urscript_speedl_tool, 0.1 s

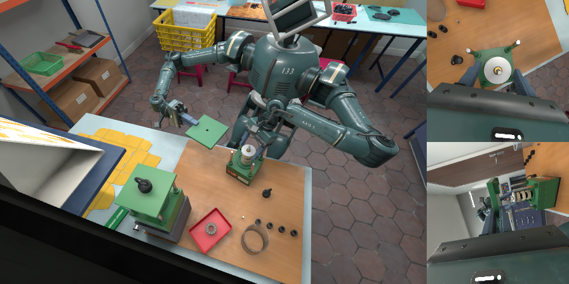R -75 568 496, 81 1 -58, -1 100 0, 9. L 134 630 418, -34 91 -22, -54 0 84, 72. Base. Camera 816, -1 81 59, 100 1 0

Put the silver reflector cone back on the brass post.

speedl(in_tool([0.000, 0.000, 0.000, 0.00, 0.00, 0.00]), a=5) # right
rq_move(255) # right
speedl(in_tool([0.045, -0.001, -0.100, 0.00, 0.00, 0.00]), a=5) # left
rq_move(87) # left
set_base([0.000, 0.000, 0.00])
